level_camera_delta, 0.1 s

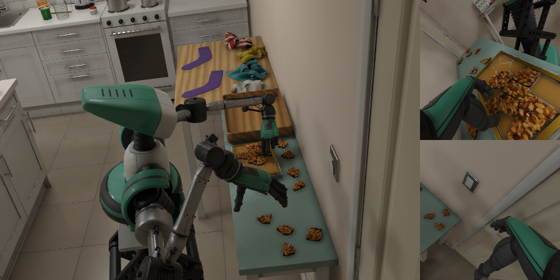R 29 808 919, 3 100 0, 98 -3 17, 96, tips 15 -12 123, 21 106 124, 4 106 125, -13 107 122, -28 104 102. L 108 1189 1694, 1 100 -2, 12 2 99, 44, tips 15 -17 124, 24 -76 125, 6 -77 125, -10 -40 66, -22 -39 59. Base. Camera 1229, -7 54 84, 99 12 0

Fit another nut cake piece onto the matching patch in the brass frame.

R500500500 L499483497500500500501t500500500i500500500m500500500r500500500l501500500 B500500500
